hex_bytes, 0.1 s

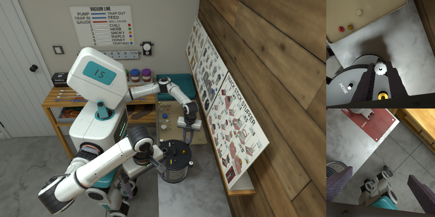R -67 702 378, 0 100 0, -81 0 -58, 128. L 142 943 788, 0 100 0, 96 0 -26, 26. Base. Camera 1997, 0 66 75, 100 1 0

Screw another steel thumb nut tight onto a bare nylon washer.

8008008008008008000007FB7FD8028017FEAAFD8A800800800
